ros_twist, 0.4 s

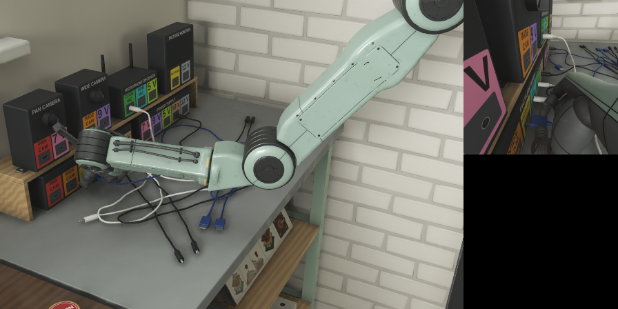R 759 83 20, 57 -8 -82, -13 -99 1, 6, tips 19 39 129, 24 72 132, 8 54 76, -14 52 67. Base. Camera -47 1004 707, 39 -80 -46, -90 -45 2

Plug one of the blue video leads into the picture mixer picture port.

twist: {linear: {x: 0.017, y: 0.001, z: 0.001}, angular: {x: 0.00, y: 0.00, z: -0.08}}
gripper: {position: 0.000}
thumb: {thumb_x: 0.000, thumb_y: 0.003, thumb_z: -0.003}
index: {index_x: 0.000, index_y: -0.002, index_z: -0.002}
middle: {middle_x: 0.000, middle_y: 0.000, middle_z: 0.000}
ring: {ring_x: 0.000, ring_y: 0.000, ring_z: 0.000}
cmd_vel: {linear: {x: 0.000, y: 0.000}, angular: {z: 0.000}}
